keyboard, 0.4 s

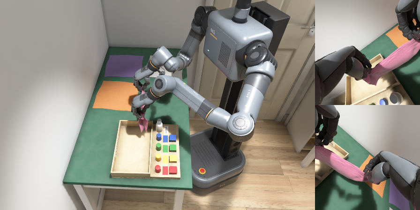R -78 873 961, 1 100 -1, -100 1 -2, 0, tips 16 46 121, 24 57 124, 6 57 124, -13 52 121. L -76 874 796, 0 100 1, 100 0 1, 0, tips 17 -43 121, 24 -58 125, 6 -58 124, -13 -52 121. Base. Camera 1051, 0 72 69, 100 0 0

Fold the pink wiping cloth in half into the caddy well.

R> a2 s4 L> a2 s4
